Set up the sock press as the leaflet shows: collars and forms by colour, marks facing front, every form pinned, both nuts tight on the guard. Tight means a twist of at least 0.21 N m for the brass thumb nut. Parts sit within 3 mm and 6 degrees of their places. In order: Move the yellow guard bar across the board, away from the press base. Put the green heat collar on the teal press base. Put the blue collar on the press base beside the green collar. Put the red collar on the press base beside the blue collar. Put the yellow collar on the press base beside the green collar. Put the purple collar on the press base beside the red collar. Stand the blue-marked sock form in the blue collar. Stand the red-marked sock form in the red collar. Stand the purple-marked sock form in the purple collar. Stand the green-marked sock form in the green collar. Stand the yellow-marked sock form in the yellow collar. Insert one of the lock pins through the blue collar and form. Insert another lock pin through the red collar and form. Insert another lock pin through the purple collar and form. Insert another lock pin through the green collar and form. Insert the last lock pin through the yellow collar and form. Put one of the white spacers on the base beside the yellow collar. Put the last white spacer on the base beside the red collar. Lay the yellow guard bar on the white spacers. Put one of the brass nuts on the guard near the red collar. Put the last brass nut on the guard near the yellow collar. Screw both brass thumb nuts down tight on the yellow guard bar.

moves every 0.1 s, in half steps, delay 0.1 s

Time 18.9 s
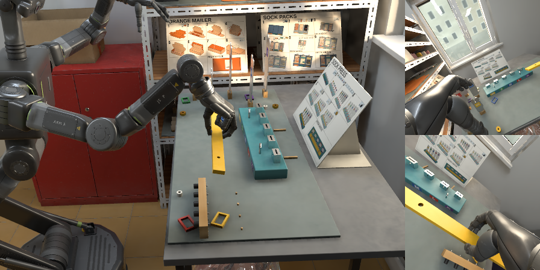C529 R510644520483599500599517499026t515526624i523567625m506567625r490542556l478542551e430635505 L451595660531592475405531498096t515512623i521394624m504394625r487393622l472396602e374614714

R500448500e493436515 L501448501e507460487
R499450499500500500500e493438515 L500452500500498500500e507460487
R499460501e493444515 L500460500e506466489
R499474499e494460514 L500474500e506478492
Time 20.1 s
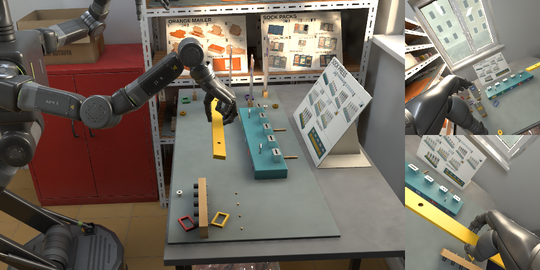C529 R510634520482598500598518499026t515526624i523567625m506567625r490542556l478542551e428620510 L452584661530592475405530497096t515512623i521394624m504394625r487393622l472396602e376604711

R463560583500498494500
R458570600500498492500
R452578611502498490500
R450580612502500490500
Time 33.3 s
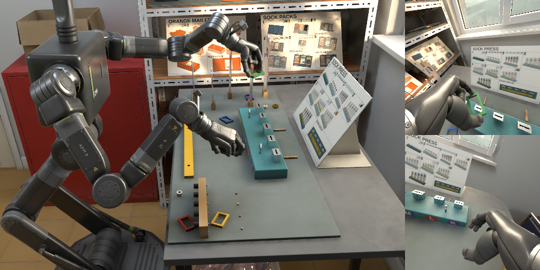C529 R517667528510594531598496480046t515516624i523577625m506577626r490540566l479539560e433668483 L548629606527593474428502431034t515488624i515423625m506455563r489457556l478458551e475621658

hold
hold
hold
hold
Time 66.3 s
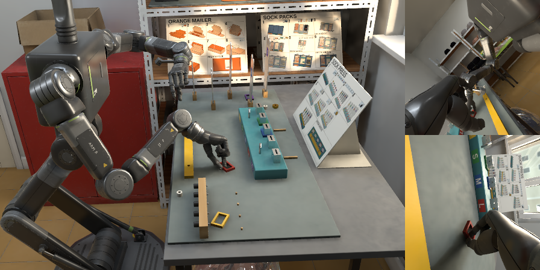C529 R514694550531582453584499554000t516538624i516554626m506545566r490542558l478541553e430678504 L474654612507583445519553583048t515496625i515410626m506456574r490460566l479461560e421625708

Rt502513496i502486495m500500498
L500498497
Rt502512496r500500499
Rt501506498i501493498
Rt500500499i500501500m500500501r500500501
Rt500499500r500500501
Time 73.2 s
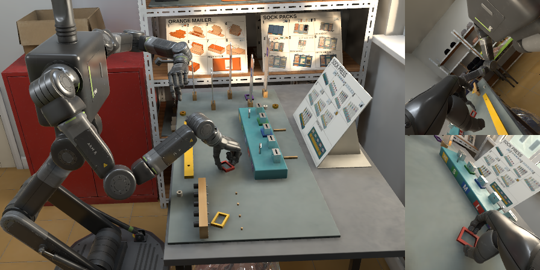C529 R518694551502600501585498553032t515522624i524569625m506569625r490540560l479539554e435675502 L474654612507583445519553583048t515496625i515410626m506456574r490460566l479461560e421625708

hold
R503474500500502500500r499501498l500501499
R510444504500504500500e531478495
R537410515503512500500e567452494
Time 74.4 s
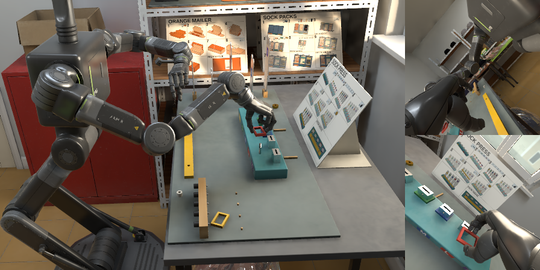C529 R551668566500600502599499514032t515522624i524569625m506569625r490543556l478542551e466645518 L474654612507584445518553583048t515496625i515410626m506456574r490460566l479461560e421625708

R531540500e511472511
R504534496501502499500e500500497
hold
hold
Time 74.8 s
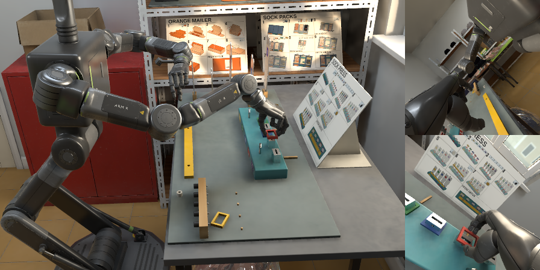C529 R560673568501600500600499505032t515522624i524569625m506569625r490543556l478542551e469637523 L474654612507583445519553583048t515496625i515410626m506456574r490460566l479461560e421625708

hold
hold
hold
hold
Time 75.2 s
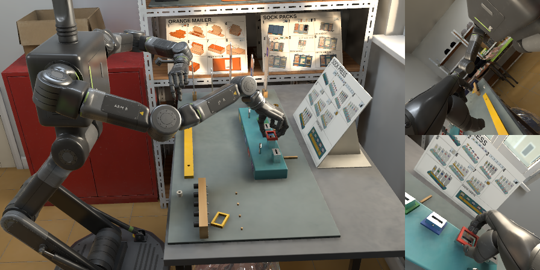C529 R560674568501600500600499505032t515522624i524569625m506569625r490543556l478542551e469637522 L474654612507583445518553583048t515496625i515410626m506456574r490460566l479461560e421625708

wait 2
R497498497
R497500497e502496493
R499502496e503494492
R499504496e503492492
R497506497
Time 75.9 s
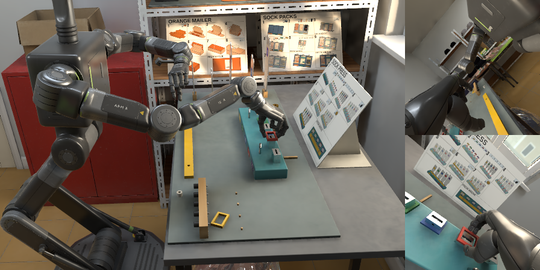C529 R560675568501600500600499505032t515522624i524569625m506569625r490543556l478542551e470637521 L474654612507583445518553583048t515496625i515410626m506456574r490460566l479461560e421625708

R497510497
R499520499
R499528499
R499534499
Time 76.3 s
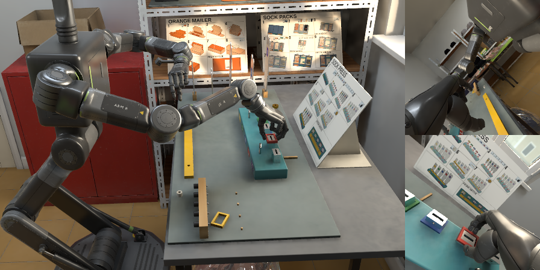C529 R560678567501600500600499505032t515522624i524569625m506569625r490543556l478542551e469637521 L474654612507583445519553583048t515496625i515410626m506456574r490460566l479461560e421625708

R497532500
R497524500
R497512500e499500499
Re503494494
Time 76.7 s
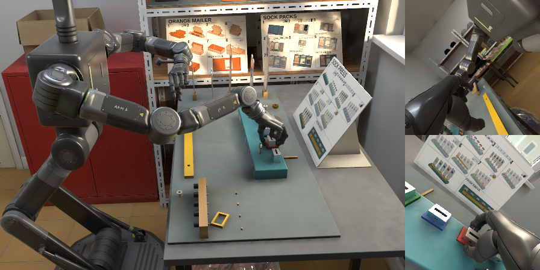C529 R560684568501600500600499505032t515522624i524569625m506569625r490543556l478542551e468639522 L474654612507583445519553583048t515496625i515410626m506456574r490460566l479461560e421625708

R499498496
hold
Rt500518496
hold
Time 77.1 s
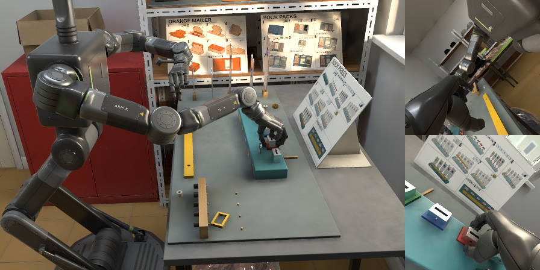C529 R560684568501600500600499505032t515522624i524569625m506569625r490543556l478542551e469639521 L474654612507583445519553583048t515496625i515410626m506456574r490460566l479461560e421625708

Lt500501500m500500501
Lt500504500i502495500m499499511
Lt500510500i505490500m499491532
Lt501513499i506487499m499462546
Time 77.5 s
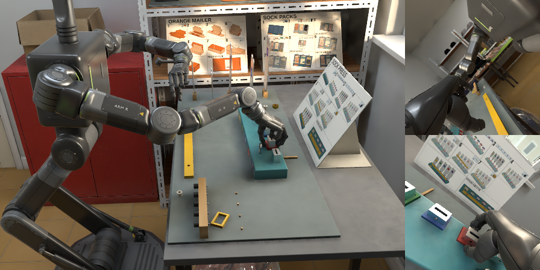C529 R560684568501600500600499505032t515522624i524569625m506569625r490543556l478542551e469639521 L474654612507583445519553583051t514499625i516407626m506457581r490460566l479461560e421625708

Lt501512498i506491499m501441537
Li504494499m501454518
Lt500503499m501473502
Lm500489500
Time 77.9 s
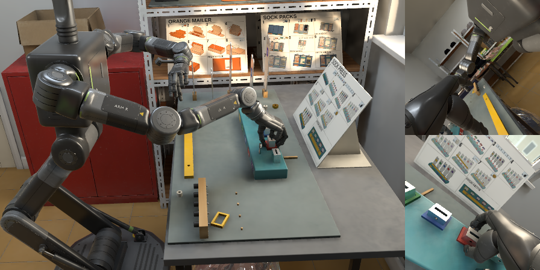C529 R560684568501600500600499505032t515522624i524569625m506569625r490543556l478542551e469639521 L474654612507583445519553583096t515512623i523394624m506402626r490460566l479461560e421625708

Lm500493500
Lm500497500
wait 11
Rt502518496m499492498
hold
hold
hold
hold
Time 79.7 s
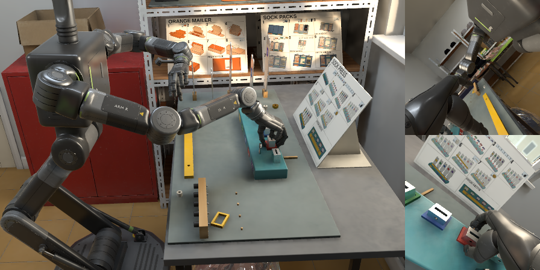C529 R560684568501600500600499505032t515522624i524569625m506569625r490543556l478542551e469639521 L474654612507583445519553583096t515512623i524395625m506394625r490460566l479461560e421625708

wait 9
Rt501515497i500493499m500493498 L517488514503490506500t500493502i500503501m500502500
Rt500506499i500497499m500497499 L539480532504476510500t500487502i500508501m500508500
Rt500499500i500501500m500501500 L567468555507460516500t500484501i500512500m500512500
Rt500499500 L581462566508450520500m500512500e486458511
Rt500498500i500502500m500502500 L589456575511444523500t500491499i500504498m500512500
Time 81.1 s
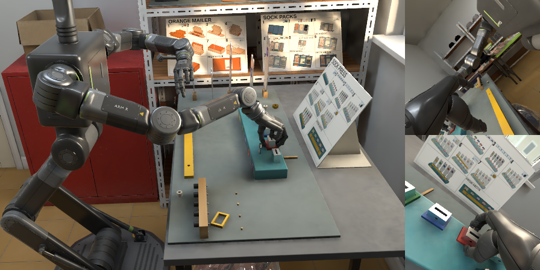C529 R560684567501600500600499505033t515521624i524570625m506569625r490543556l478542551e469639521 L481651617509585448504552586082t515500625i523404627m506401625r490460566l479461560e420622709

R497492500t500498500i500502500m500502500 L592456575510442524500t499489500i500506499m500512500
R497470500t500495500i500505500m500506500r500500501l500500501 L594456576510442524500t500486500i500511500m500512500
R496442496t500491500i500510500m500511500r500497503l500498504 L595456578510442524500t500487500i500512500m500512500
R486428477501492499500t500486500i500515500m500515500r500498506l500499503 L595454578511442523500t500490500i500512500m500512500
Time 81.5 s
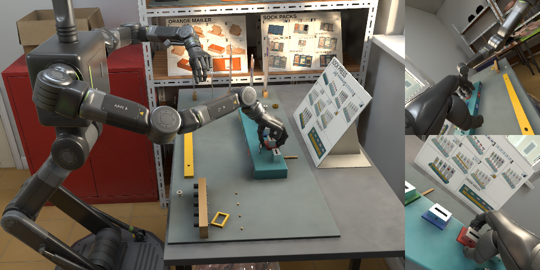C529 R559683568501600500600499505040t515518624i524573625m506573626r490543556l478542551e469638521 L498644632512590458466544583056t515486624i523414625m506416626r490460566l479461560e420617710

R472434452500484497500t500484500i500517500m500517500r500499504l501498505 L595454575511442523500t500493500i500512500m500511500
R452460416499470499500t500487500i500514500m500514500r500500502l501500503 L595454575511442523500t500499500i500507500m500505500
R437482389499460499500r500500502l500500503 L597456574511442523500t500498500i500505500m500503500
R427500373499452499500l500500502 L595456575511442523500i500501500m500502500l500500499
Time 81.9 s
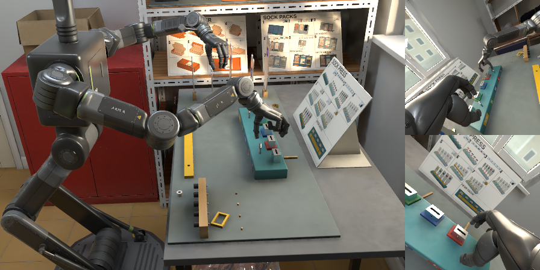C529 R557672562503600500599497511072t515503625i524590625m506590626r490541561l478540556e468638509 L515636646512594467435533569033t515477624i523428625m506429626r490460566l479461560e427616708

R424506370499450499500r500500502 L595456575512442524500t500493499i500503500m500505499r500500498l500499498
R423510372500450500500r500500502 L597456576512440524500t500499500i500501500m500501500r499500500l500499500
R424514373499450501500r500500502l501500501e425502380 L598458578512442524500r500500501l500500501e591460448
R423516372500450503500r500500502 L598458578514442523500r500500501
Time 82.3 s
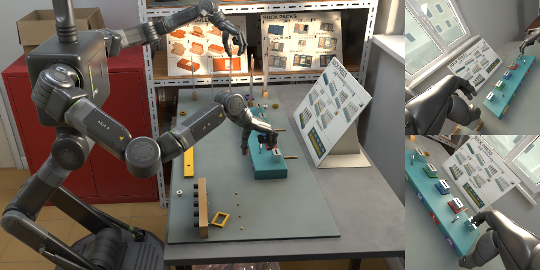C529 R542672537504600500590496544082t515498624i524595625m506595626r490541564l478540558e456644483 L535628662506597478408514536026t515473624i523431625m506433625r490460565l479460559e441614701

R424516370500452503500 L589464572512446521500
R424514370500454503500l500499501 L564494546510460516500
R425514372500454503500 L538532522507476510500
R427516370500456503500 L516564502
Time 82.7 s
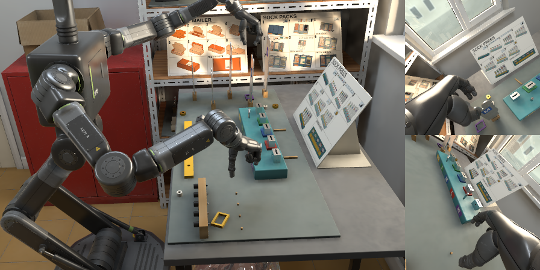C529 R528675513503600500572498569082t515498624i524595625m506595626r490541565l479539559e441643464 L552622676499599484400499504029t515475624i523431625m506432625r490460566l479461560e457606689

R428518372500458503500 L503574494503496500500
R435524379501462501500 L499570490
R444532390501466501500 L497562491
R463548425500476503500 L499540493
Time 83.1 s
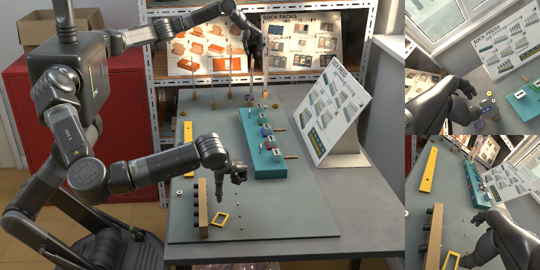C529 R515679490502600501551498586082t515498624i524595625m506595626r490541566l478539560e429640454 L554635676498599486400497499029t515475624i523431625m506432625r490460566l479461560e457611689

R481554463500488503500
R494540491
hold
hold
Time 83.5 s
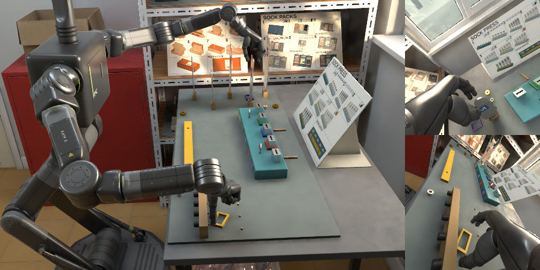C529 R510688480500600502541498591082t515498624i524595625m506595626r490541566l478539560e426641453 L554640675498599486400498499029t515475624i523431625m506432625r490460566l479461560e456613690

R497498500
R497498500
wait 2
R499498501 L497496503
hold
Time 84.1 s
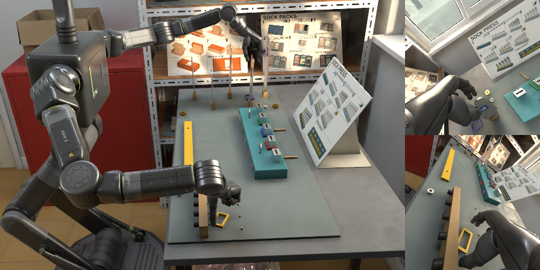C529 R510688480500600501542499591082t515498624i524595625m506595626r490541566l478539560e426641453 L554640675498599486400498499029t515475624i523431625m506432625r490460566l479461560e456613690

hold
L497498500
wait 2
R499508501t500505500i500494500m500495500
R499520501500498500500t500511500i500489500m500489500
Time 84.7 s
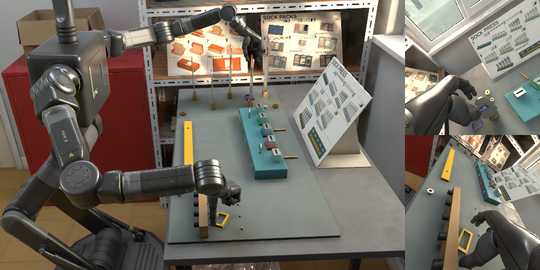C529 R510688480500600501542499591082t515498624i524595625m506595626r490541566l478539560e426641453 L554640675498599486400498499029t515475624i523431625m506432625r490460566l479461560e456613690

R497528503t500512500i500488500m500489500
R497528503t500511500i500488500m500488500
R497522500t500511500i500494500m500489500
R499516499i500495500m501495500
